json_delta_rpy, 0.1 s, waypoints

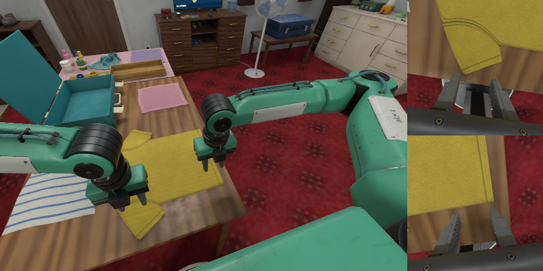R 422 -151 110, 1 0 -100, 0 -100 0, 42. L 362 90 133, 0 0 -100, 0 -100 0, 42. Base. Head -18 46. Camera 132 -25 569, 66 -21 -72, -31 -95 0

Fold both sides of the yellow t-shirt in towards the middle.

{"right": {"position": {"x": -0.5, "y": 1.4, "z": -37.2}, "rotation": {"roll": -0.1, "pitch": 0.4, "yaw": 0.1}}, "left": {"position": {"x": -2.1, "y": -1.6, "z": -57.0}, "rotation": {"roll": -0.3, "pitch": 0.0, "yaw": 0.3}}, "base": {"forward": 0.5, "left": -0.7, "turn_left": 0.0}}
